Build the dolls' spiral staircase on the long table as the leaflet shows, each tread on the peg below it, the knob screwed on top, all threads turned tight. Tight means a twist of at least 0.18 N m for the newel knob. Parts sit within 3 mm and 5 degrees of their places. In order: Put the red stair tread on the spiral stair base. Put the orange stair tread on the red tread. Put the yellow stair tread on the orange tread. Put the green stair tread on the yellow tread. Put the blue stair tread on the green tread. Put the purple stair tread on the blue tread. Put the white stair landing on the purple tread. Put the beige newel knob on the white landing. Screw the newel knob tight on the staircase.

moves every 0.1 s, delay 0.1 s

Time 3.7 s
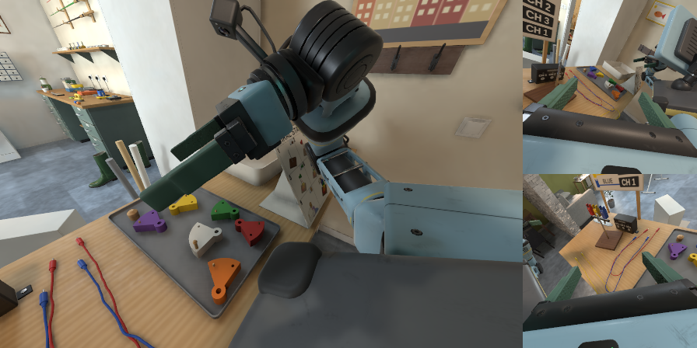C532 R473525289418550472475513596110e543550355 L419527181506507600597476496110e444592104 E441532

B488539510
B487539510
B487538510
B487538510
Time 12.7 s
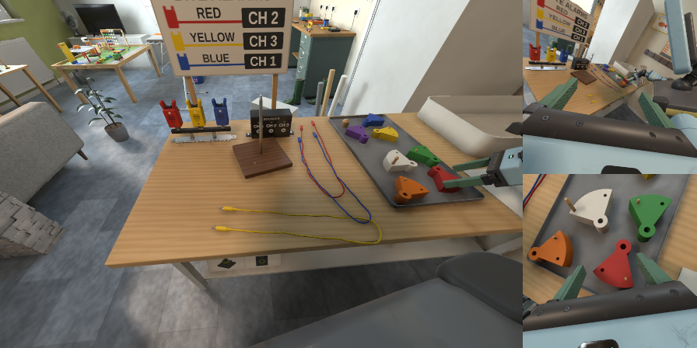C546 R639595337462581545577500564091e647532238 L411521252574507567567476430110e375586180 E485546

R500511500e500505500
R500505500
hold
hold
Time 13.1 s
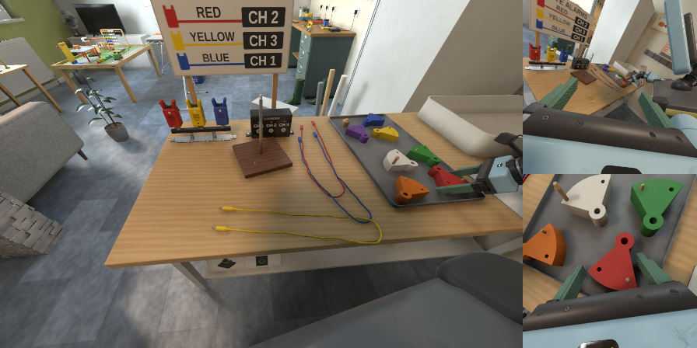C546 R639600337462581545577500564091e647534239 L411521252574507567567476430110e374586180 E485546

R500500500500500500460
R500500500500500500460
R501500500500500500460
R500500500500500500460
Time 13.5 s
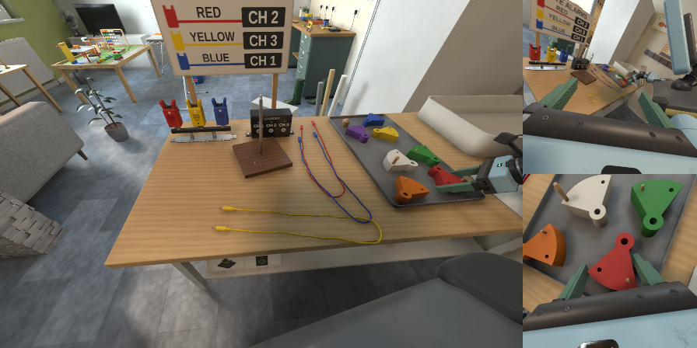C546 R639600337462581545577500564071e647534239 L411521252574507567567476430110e374586180 E485546

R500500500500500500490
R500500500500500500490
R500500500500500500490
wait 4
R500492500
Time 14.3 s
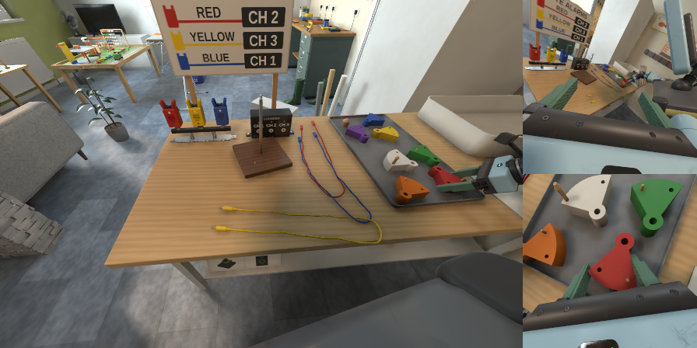C546 R639600337462581545577500564069e647533239 L411521252574507567567476430110e374586180 E485546

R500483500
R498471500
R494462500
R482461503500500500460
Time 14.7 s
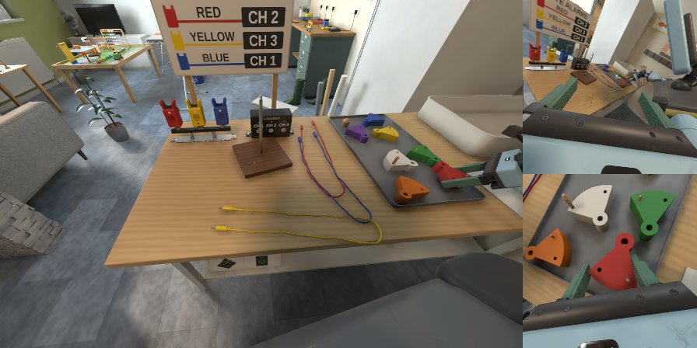C546 R638593337462581545577500564070e647532237 L411521252574507567567476430110e374586180 E485546

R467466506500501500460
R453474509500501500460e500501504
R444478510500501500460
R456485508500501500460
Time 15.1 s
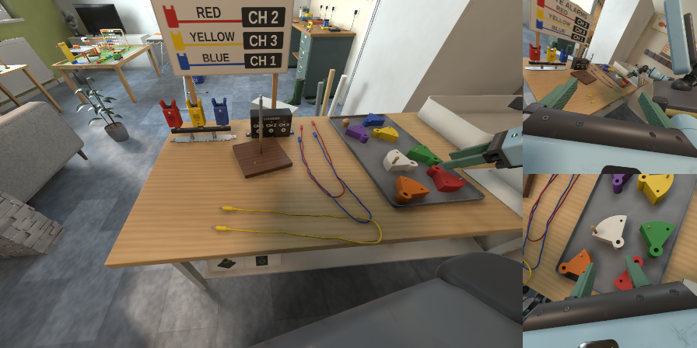C546 R625579339463581546577500563045e647530237 L411521252574507567567476430110e374586180 E485546

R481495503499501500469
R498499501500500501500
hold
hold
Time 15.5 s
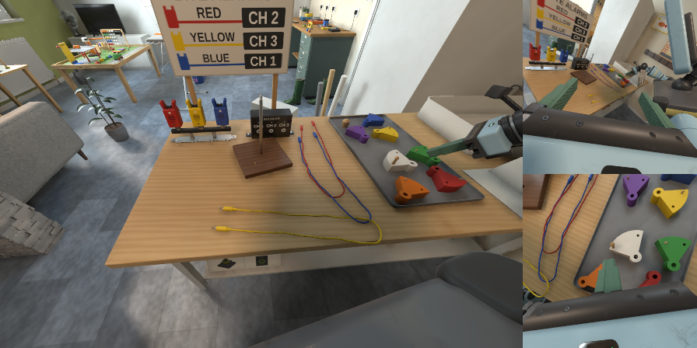C546 R614575341463581546578500562000e646531240 L411521252574507567567476430110e375586180 E485546

hold
R507502498500500500537
R516506496500499500540
R528510494500499500540
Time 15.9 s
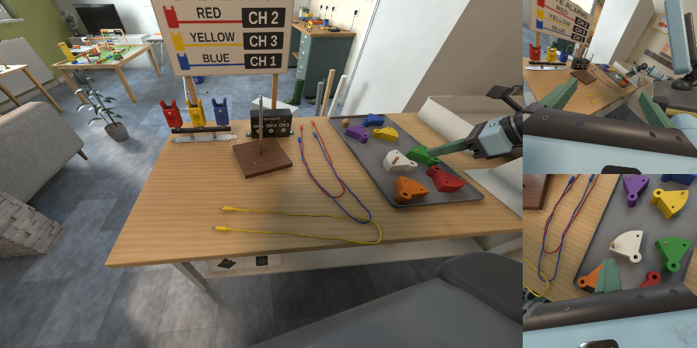C546 R615575341463581546578500563000e646531239 L411521252574507567567476430110e375586180 E485546

R538513492500498500540
R542515490500498500540
R541515490500498500540
R532511493500499499534
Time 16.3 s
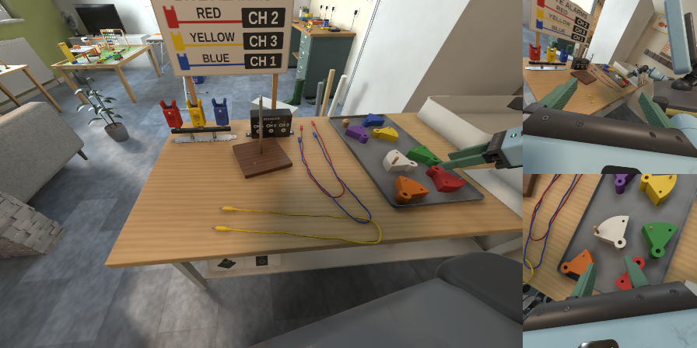C546 R630581338462581545576500565057e647530236 L411521252574507567567476430110e375586180 E485546

R521507496
R510504498
R503502499500500500500
hold
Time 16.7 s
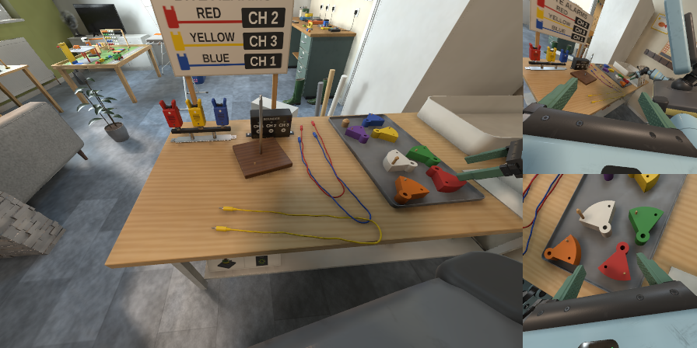C546 R640584335462581545576500565091e647530235 L411521252574507567567476430110e375586180 E485546

hold
R499505501
R498511502
R497520503
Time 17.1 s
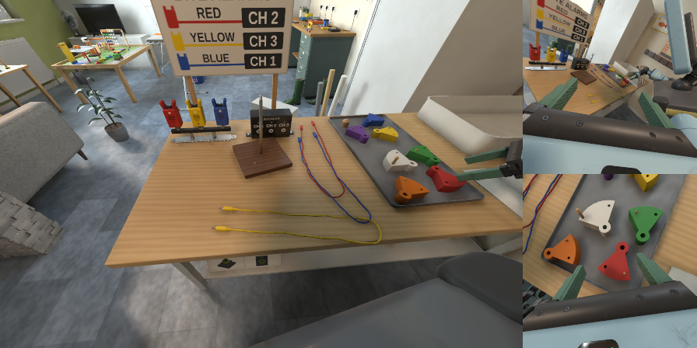C546 R640585335462581545576500565091e647531236 L411521252574507567567476430110e375586180 E485546

R497526504
R498527503
R499525501
R500518500
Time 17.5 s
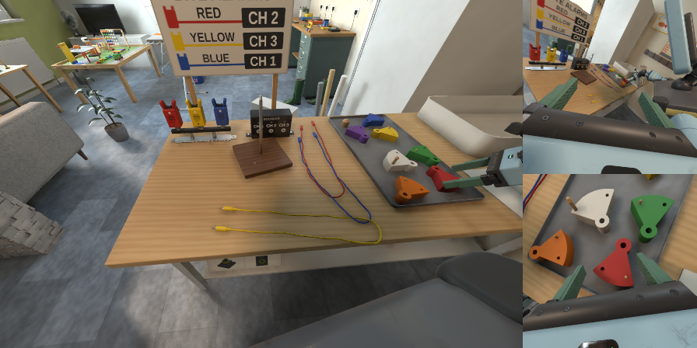C546 R638595337462581544575500566091e647532238 L411521252574507567567476430110e375586180 E485546

R500511500
R500505500
hold
hold
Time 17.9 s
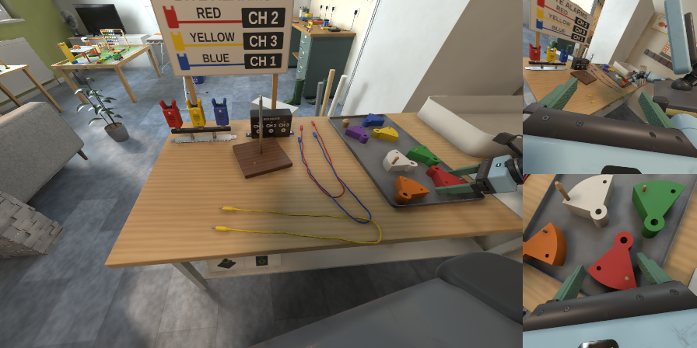C546 R638601337462581545576500566091e647533240 L411521252574507567567476430110e375586180 E485546

R500500500500500500460
R500500500500500500460
R500500500500500500460
R500500500500500500460
R500500500500500500490
